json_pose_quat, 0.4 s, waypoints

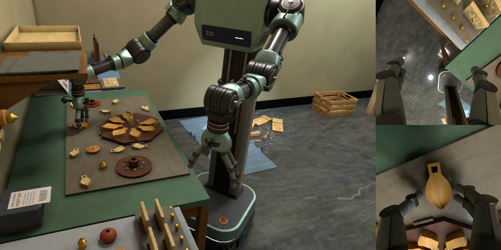R 481 -546 36, 0 0 -100, -83 -56 0, 60, tips 0 -39 145, 12 38 147, -12 38 146. L 656 237 191, 0 0 -100, 0 -100 0, 126, tips 0 75 145, 12 -74 147, -12 -74 147. Base. Camera 1312 516 720, -77 -44 -47, -52 85 5
{"right": {"position": [0.481, -0.546, 0.036], "rotation": [0.001, 0.882, -0.471, 0.002], "gripper": 0.060, "thumb": [0.000, -0.039, 0.145], "index": [0.012, 0.038, 0.147], "middle": [-0.012, 0.038, 0.146]}, "left": {"position": [0.656, 0.237, 0.191], "rotation": [0.001, -1.000, 0.000, 0.001], "gripper": 0.126, "thumb": [0.000, 0.075, 0.145], "index": [0.012, -0.074, 0.147], "middle": [-0.012, -0.074, 0.147]}, "base": [0.000, 0.000, 0.000]}

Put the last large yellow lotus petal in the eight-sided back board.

{"right": {"position": [0.482, -0.545, 0.029], "gripper": 0.061, "index": [0.012, 0.039, 0.147], "middle": [-0.012, 0.039, 0.146]}, "left": {"rotation": [0.000, -1.000, 0.000, 0.001]}}
